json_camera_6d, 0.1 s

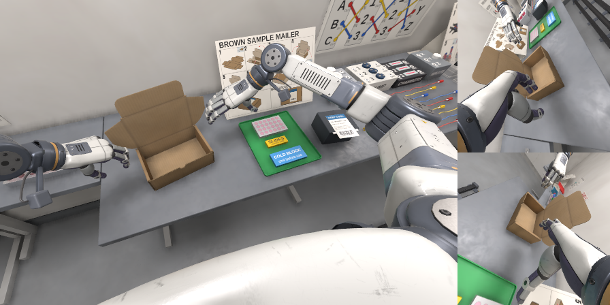R 14 -120 658, -11 45 89, -93 28 -26, 96, tips 15 -35 108, 21 129 108, 4 130 108, -12 129 106, -31 120 89. L -321 45 538, -6 43 90, -79 53 -30, 45, tips 15 -17 125, 24 -77 125, 6 -77 125, -10 -40 66, -22 -39 60. Base. Head -19 55. Camera 613, 0 -58 -82
{"right": {"position": [0.014, -0.120, 0.658], "rotation": [0.361, 0.849, -0.385, -0.926, 0.276, -0.259], "gripper": 0.096, "thumb": [0.015, -0.035, 0.108], "index": [0.021, 0.129, 0.108], "middle": [0.004, 0.130, 0.108], "ring": [-0.012, 0.129, 0.106], "little": [-0.031, 0.120, 0.089]}, "left": {"position": [-0.321, 0.045, 0.538], "rotation": [0.610, 0.732, -0.304, -0.790, 0.532, -0.304], "gripper": 0.045, "thumb": [0.015, -0.017, 0.125], "index": [0.024, -0.077, 0.125], "middle": [0.006, -0.077, 0.125], "ring": [-0.010, -0.040, 0.066], "little": [-0.022, -0.039, 0.060]}, "base": [0.000, 0.000, 0.000], "head": [-0.323, 0.957]}

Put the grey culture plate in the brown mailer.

{"right": {"position": [0.018, -0.121, 0.660], "rotation": [0.358, 0.848, -0.391, -0.928, 0.274, -0.254], "gripper": 0.096, "thumb": [0.015, -0.036, 0.106], "index": [0.021, 0.130, 0.107], "middle": [0.004, 0.130, 0.109], "ring": [-0.013, 0.131, 0.104], "little": [-0.030, 0.125, 0.084]}, "left": {"position": [-0.322, 0.045, 0.538], "rotation": [0.614, 0.729, -0.302, -0.787, 0.535, -0.306], "gripper": 0.046, "thumb": [0.015, -0.017, 0.125], "index": [0.024, -0.077, 0.125], "middle": [0.006, -0.077, 0.125], "ring": [-0.010, -0.040, 0.066], "little": [-0.021, -0.039, 0.060]}, "base": [0.000, 0.000, 0.000], "head": [-0.323, 0.957]}
